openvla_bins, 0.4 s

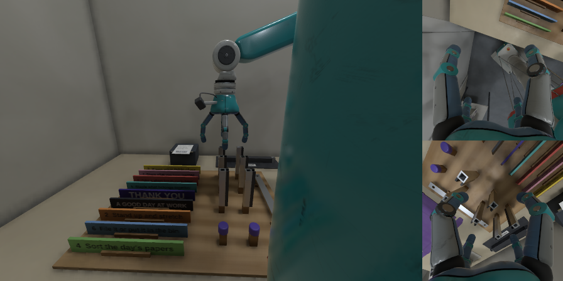R 38 -5 440, 1 96 29, 4 -29 96, 105, tips 0 -59 123, 59 0 123, 0 59 124, -59 0 124. L -299 -28 67, 0 95 30, 50 -26 83, 126, tips 0 73 123, 73 0 123, 0 -73 123, -73 0 123. Base. Head -60 17. Camera 318, 0 -95 -30

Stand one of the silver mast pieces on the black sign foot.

128 145 134 128 128 128 160 128 134 129 117 128 128 128 117 128 139 128 128 128 128 128 128 128 128 255 128 128 128 128 128 128 128 128 128 128 128 128 128 128 128 128 128
